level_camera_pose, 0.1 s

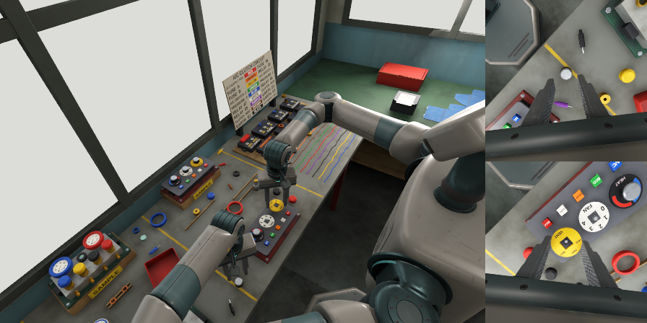R 68 828 638, 0 100 0, -100 0 -10, 55. L -78 825 370, 0 100 0, -95 0 -30, 42. Camera 907, -5 69 73, 100 7 0
R517707409500600500400500490055 L480706343500600500405500470042

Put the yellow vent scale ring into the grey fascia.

R517708409500600500400500490045 L480708343500600500404500471042
